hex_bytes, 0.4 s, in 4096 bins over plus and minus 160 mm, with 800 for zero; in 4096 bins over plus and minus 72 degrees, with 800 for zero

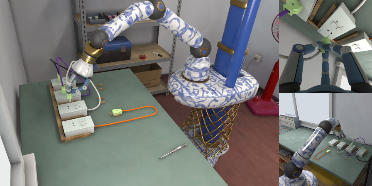R -262 564 874, -47 86 -21, 54 9 -83, 8, tips 0 -17 146, 4 1 142, -14 8 146. Base. Camera 686, 3 54 84, 100 -5 0

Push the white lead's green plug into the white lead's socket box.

78381E8CA7F283B64FFFF8008008007DD7F87E57FA8087F7800800800
